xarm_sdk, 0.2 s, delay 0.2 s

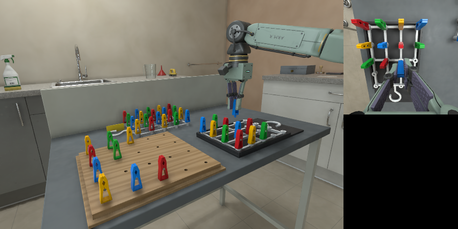R 776 -85 123, 0 1 -100, 92 39 0, 12. Camera 146 228 281, 96 -11 -27, -13 -99 -4
arm.set_servo_cartesian([775.7, -85.2, 123.4, -179.9, -0.5, 112.8])
arm.set_gripper_position(87)

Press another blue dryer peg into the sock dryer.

arm.set_servo_cartesian([781.4, -94.8, 78.8, -180.2, -0.1, 112.8])
arm.set_gripper_position(52)
